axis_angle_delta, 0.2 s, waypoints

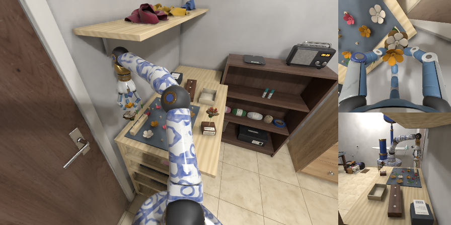R 599 -102 1062, 2 5 -100, 68 73 5, 45, tips 0 -30 147, 27 15 147, -27 16 147. Base. Camera 7 98 1504, 60 -48 -65, -62 -78 0

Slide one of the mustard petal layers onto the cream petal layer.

position: 1.3 0.8 -0.2; rotation: -0.28 -0.34 0.90 1.1; gripper: 4.3; thumb: 0.0 0.1 0.0; index: -0.1 -0.1 0.0; middle: 0.1 -0.1 0.0
base: 0.0 0.0 0.0
